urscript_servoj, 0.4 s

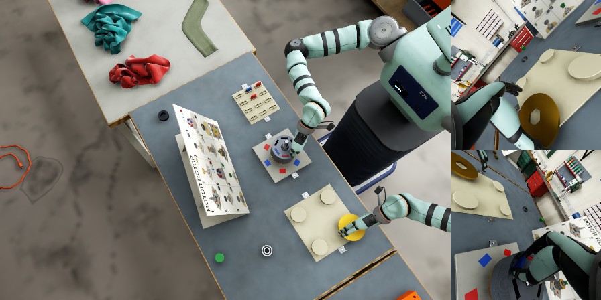R joints 73 45 -55 107 78 -93 69, 534 -64 118, 5 -10 -99, 86 50 -1, 12, tips 13 22 104, 12 56 105, 6 38 53. L joints 92 83 -109 126 44 -55 109, 485 280 44, 8 -1 -100, -100 1 -8, 81, tips 13 22 96, 17 -101 97, 3 -102 98. Torso joints 229. Base. Camera 930 186 1279, -14 -31 -94, -86 50 -4
servoj([1.2726, 0.7781, -0.9547, 1.8745, 1.3677, -1.6242, 1.2026]) # right
rq_move(217) # right
set_thumb([0.013, 0.022, 0.104]) # right
set_index([0.012, 0.056, 0.105]) # right
set_middle([0.006, 0.038, 0.053]) # right
servoj([1.6065, 1.4529, -1.8964, 2.1907, 0.7725, -0.9572, 1.9075]) # left
rq_move(0) # left
set_thumb([0.013, 0.022, 0.096]) # left
set_index([0.017, -0.101, 0.097]) # left
set_middle([0.003, -0.102, 0.098]) # left
set_torso([0.229])
set_base([0.000, 0.000, 0.0000])

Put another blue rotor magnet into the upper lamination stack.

servoj([1.2770, 0.7800, -0.9538, 1.8765, 1.3746, -1.6289, 1.2052]) # right
rq_move(205) # right
set_thumb([0.012, 0.019, 0.104]) # right
set_index([0.012, 0.058, 0.105]) # right
servoj([1.6067, 1.4534, -1.8963, 2.1915, 0.7724, -0.9577, 1.9078]) # left
set_thumb([0.013, 0.023, 0.097]) # left
set_index([0.017, -0.102, 0.097]) # left
set_middle([0.003, -0.102, 0.099]) # left
set_base([0.000, 0.000, -0.0002])
